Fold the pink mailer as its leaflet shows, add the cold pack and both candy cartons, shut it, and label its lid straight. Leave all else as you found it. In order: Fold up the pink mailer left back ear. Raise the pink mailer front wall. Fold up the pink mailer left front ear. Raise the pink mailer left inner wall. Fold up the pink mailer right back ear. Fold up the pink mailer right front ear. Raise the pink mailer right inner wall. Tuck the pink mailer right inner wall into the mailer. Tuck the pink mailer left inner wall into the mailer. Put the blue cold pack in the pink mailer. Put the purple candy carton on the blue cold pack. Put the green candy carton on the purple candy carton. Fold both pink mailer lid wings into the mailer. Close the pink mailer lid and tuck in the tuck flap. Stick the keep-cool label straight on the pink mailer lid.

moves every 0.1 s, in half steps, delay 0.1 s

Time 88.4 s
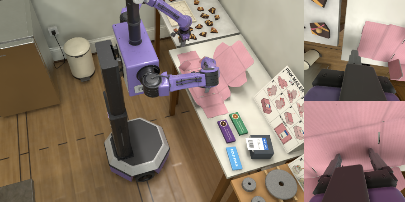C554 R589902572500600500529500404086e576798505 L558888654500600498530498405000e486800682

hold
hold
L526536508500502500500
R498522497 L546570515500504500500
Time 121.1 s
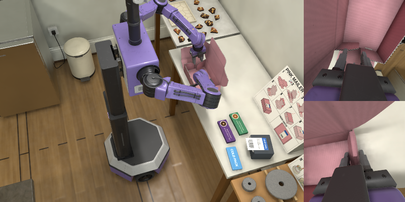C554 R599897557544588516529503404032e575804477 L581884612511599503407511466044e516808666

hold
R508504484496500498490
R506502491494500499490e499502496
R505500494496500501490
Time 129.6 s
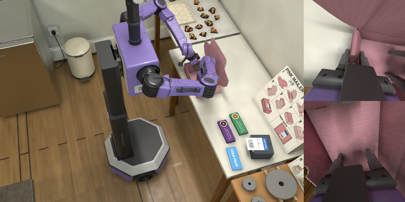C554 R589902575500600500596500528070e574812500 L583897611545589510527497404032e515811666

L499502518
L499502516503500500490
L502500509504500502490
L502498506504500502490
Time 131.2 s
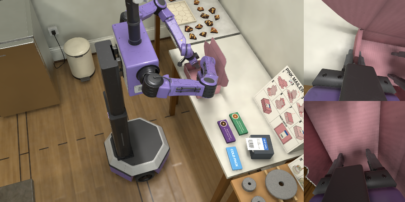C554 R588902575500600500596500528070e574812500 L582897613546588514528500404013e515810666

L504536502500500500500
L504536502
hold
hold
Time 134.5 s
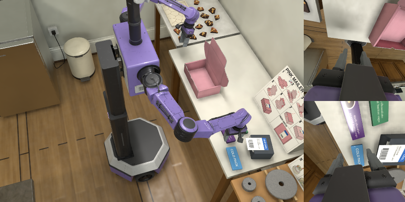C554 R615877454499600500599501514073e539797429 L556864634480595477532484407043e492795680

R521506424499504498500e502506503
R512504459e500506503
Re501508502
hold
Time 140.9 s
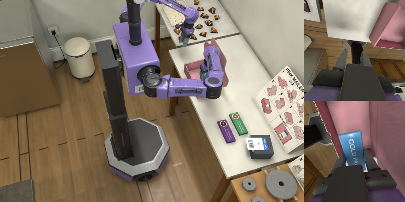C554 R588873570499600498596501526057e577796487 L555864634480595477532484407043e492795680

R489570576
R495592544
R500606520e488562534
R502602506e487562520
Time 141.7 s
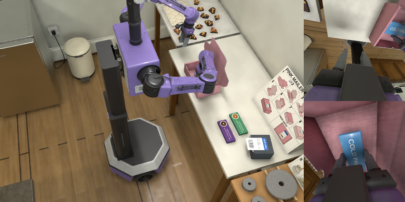C554 R586898583500600499596501527057e574811506 L555864634480595477532484407043e492794680

R500514497
hold
hold
hold
R500500500
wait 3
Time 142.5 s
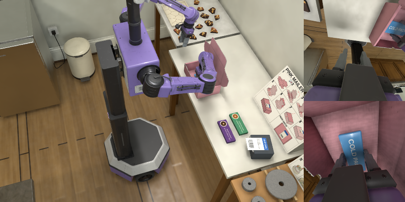C554 R586900583500600499596500527057e573812507 L555864634480595477532484407043e492795680

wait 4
R500500500500500500506
hold
R500500500500500500515
R502502499
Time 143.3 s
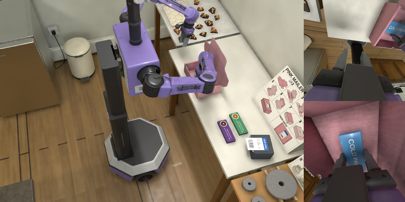C554 R586900583500600499596500527071e573812507 L555864634480595477532484407043e492794680

R500492497
R502448499
R502398496e514444479
R503368488e517424462
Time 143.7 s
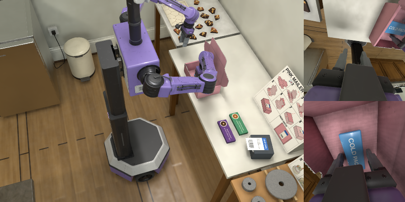C554 R586897583500600499596500527072e574811506 L555864634480595477532484407043e492795680

R503368468e515428446
R508392434e512436419
R515420399e507450395
R520450363e496466364
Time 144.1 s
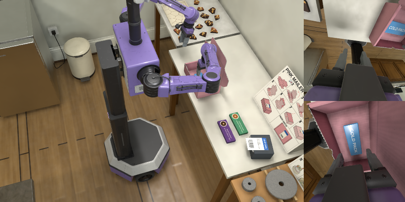C554 R587877577500600500596500527072e576800499 L555864634480595477532484407043e492794680

R521472337e481480344
R524484322e468486340
R525492316e451492337
R532496316498502501500e438498347
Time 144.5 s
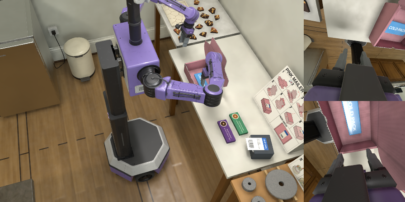C554 R591871551500600500596500527072e575795475 L555864634480595477532484407043e492795680

R539504319e429504361
R549512321e428510379 L500500500
R557518325e425514399
R566524328498502501500
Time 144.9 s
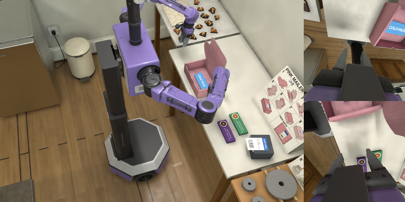C554 R598872523500600500597500526072e564795452 L555864634480595477532484407043e491795680

R571528335
R570528346
R561526365497502500500
R546518398
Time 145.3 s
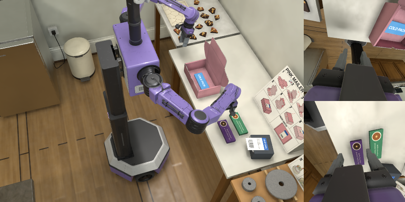C554 R609876496499600500597501525072e554797440 L555864634480595477532484407043e492795680

R530512430
R516506465
R506502485
hold
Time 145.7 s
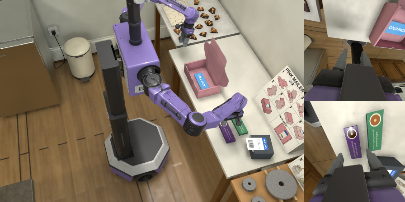C554 R614878485499600499597501525072e551797437 L555864634480595477532484407043e492795680

hold
R499538498
R497576500e511524512
R496608498
R496608498
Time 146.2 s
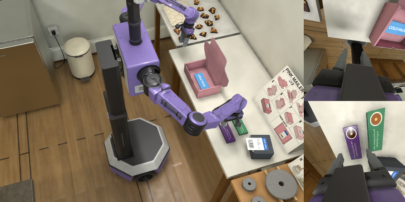C554 R614883485500600499597501525072e552798438 L555864634480595477532484407043e492795680

R497590500
R497568500502500499500
R500540500
R500518500
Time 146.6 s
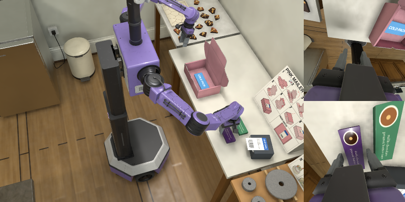C554 R614898484499600499597501525072e555803441 L556864634480595477532484407043e492795680

hold
hold
hold
R500500500500500500476
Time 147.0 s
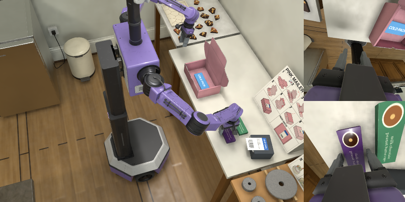C554 R614901484500600500597500525072e555804442 L555864634480595477532484407043e492795680

hold
hold
hold
R500494500
R500458500
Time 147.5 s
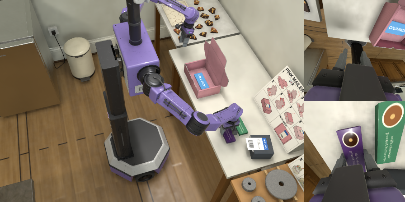C554 R614901484500600500597500525054e555804442 L555864634480595477532484407043e492795680

R500418500500500500490
R501388502
R498386501e474472475
R498408501e482480483
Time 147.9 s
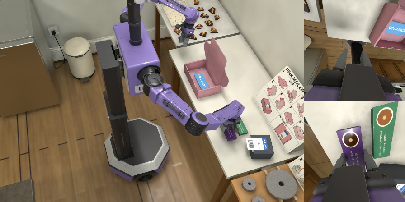C554 R614891484500600500597500525054e553801439 L556864634480595477532484407043e492795680

R498436501e486490488
R500466500
hold
hold
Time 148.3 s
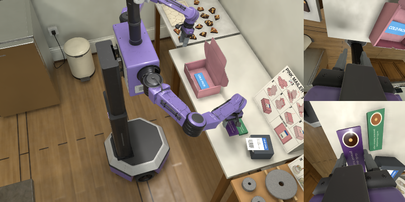C554 R613879485500600500597500525054e550798436 L555864634480595477532484407043e492795680

hold
hold
R477490552
R453480605
R432470653500498500500
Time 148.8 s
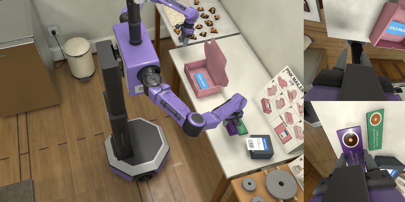C554 R613878485500600500597500524054e550798436 L555864634480595477532484407043e492795680

R426468665500496500500e553488548
R427470669e563492565
R432474666e566492578
R440480667501498502500e572490596
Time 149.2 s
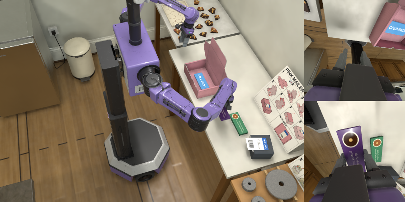C554 R602874511500600499597500526054e558796443 L555864634480595477532484407043e492795680

R448488668e573494615
R458496671500498500500e570496630
R466502672e561498642
R471504672e550502650
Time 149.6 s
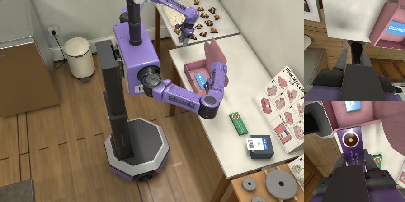C554 R593871541499600499596501527054e572795467 L555864634480595477532484407043e492794680

R475506671e536508652
R476512662e521512652
R480522650e508520641
R482542620e498532618
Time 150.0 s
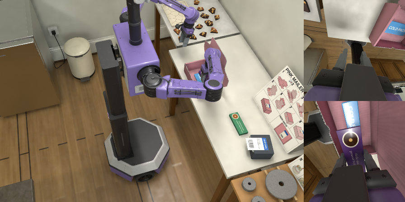C554 R589872565500600498596501527054e576795486 L555864634480595477532484407043e492794680

R489564588e492546586
R494588549
R500600520
R501592504
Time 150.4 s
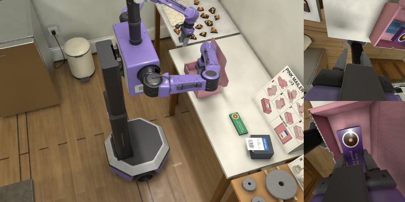C554 R586881582500600498596501527054e576802503 L555864634480595477532484407043e492794680

R502576499e492544509
R503552498
R500536497
R502518499
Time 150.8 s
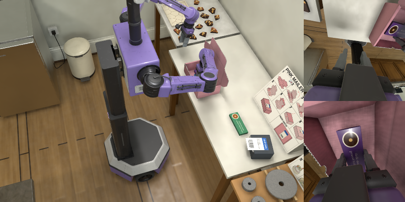C554 R586895583500600499596501527054e574809506 L555864634480595477532484407043e492795680

R500508497500498500518
hold
hold
R500500500500500500500
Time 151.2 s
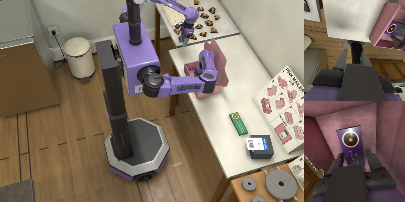C554 R586897583500600499596500528072e574810506 L555864634480595477532484407043e492795680

R500492500
R500450500
R500402497e512448479
R504374482e515432459
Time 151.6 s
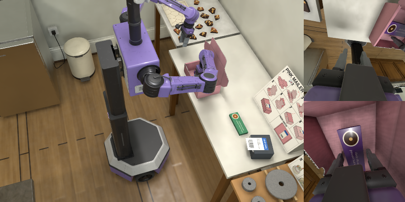C554 R586893583500600499596500527072e574809506 L555864634480595477532484407043e492795680

R506376458
R512406419
R516436381e503456380
R521464347e490474353
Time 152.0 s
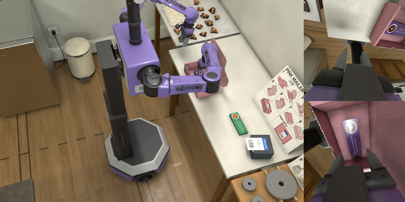C554 R588875575500600500596500528072e577798497 L555864634480595477532484407043e492794680

R524480328e476488338
R528488320e461492337
R533494320e447496342
R549500329498502501500e442502366
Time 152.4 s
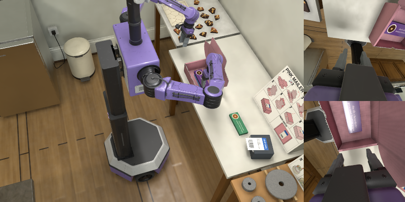C554 R592871549500600500596500528072e574795473 L555864634480595477532484407043e492794680

R568506340e445508389
R594514355e455510423
R614520368e470512453
R630524380e487514482
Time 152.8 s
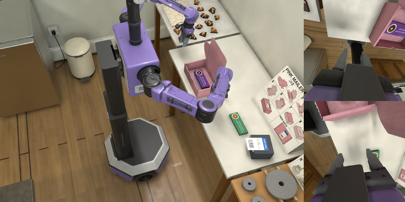C554 R603872523500600500596500527072e565796453 L555864634480595477532484407043e492795680

R638528387e502516503
R632526399e509520516
R616524411499502498500
R587518435
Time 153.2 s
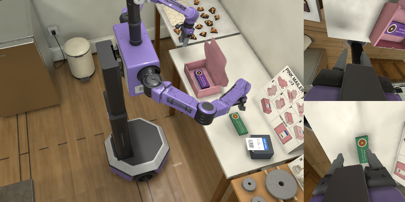C554 R624876506499600500596501527072e564798452 L555864634480595477532484407043e491795680

R558512457
R530506477
hold
hold
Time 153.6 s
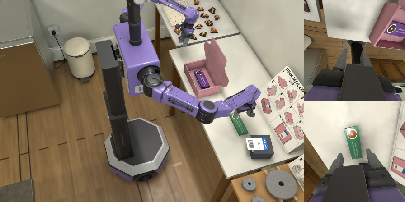C554 R634878498499600500597501526072e566800455 L555864634480595477532484407043e492795680

hold
R500538500
R500576500
R500608500
R500610500e509550528
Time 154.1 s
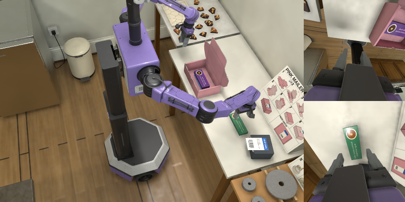C554 R634883498500600500597500526072e567802456 L555864634480595477532484407043e492795680

R500592500
R499568498
R500540500
hold
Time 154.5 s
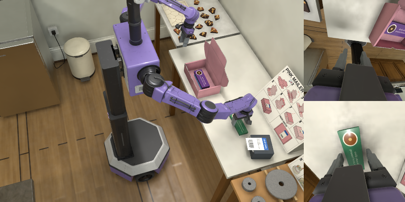C554 R634899498499600499597501526072e568809461 L556864634480595477532484407043e492795680

hold
hold
hold
R500500500500500500476
hold
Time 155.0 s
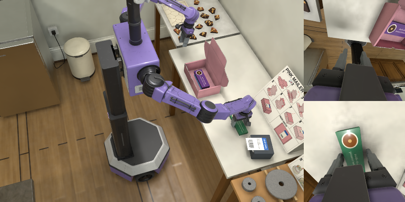C554 R634901498500600499597500526072e568810461 L555864634480595477532484407043e492795680

hold
hold
R498476501
R498436501
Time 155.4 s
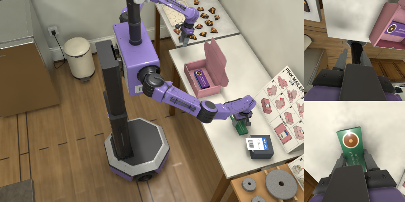C554 R634901498500600499597500526054e568810462 L555864634480595477532484407043e492795680

R500400500500500500490
R500384500e488456467
R500396500e488464474
R500422500
